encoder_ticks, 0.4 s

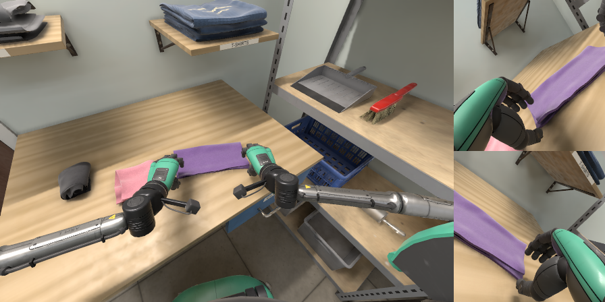R joints 38 64 -72 127 -19 -59 90, 471 -175 847, 47 2 -88, 88 4 47, 43, tips 14 18 124, 21 76 126, 4 76 125, -13 77 122, -27 79 110. L joints 53 50 -87 123 -17 -61 87, 469 59 849, 46 -12 -88, -85 21 -48, 44, tips 15 -18 125, 21 -76 126, 4 -76 126, -13 -77 122, -28 -78 110. Torso joints 266. Base. Head -12 42. Camera 125 -18 1318, 65 -16 -74, -21 -98 2
2478,2776,1233,3497,1835,1376,3072,43,14,18,124,21,76,126,4,76,125,-13,77,122,-27,79,110,2649,2611,1058,3451,1858,1351,3039,44,15,-18,125,21,-76,126,4,-76,126,-13,-77,122,-28,-78,110,266,0,0,2048,1911,2527

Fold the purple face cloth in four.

2553,2843,1247,3532,2050,1464,2934,44,15,18,124,21,76,126,4,77,125,-13,77,122,-27,79,110,2697,2654,1081,3517,2013,1319,2971,45,15,-16,125,21,-77,126,4,-77,126,-13,-78,122,-28,-79,110,265,0,0,2048,1910,2527
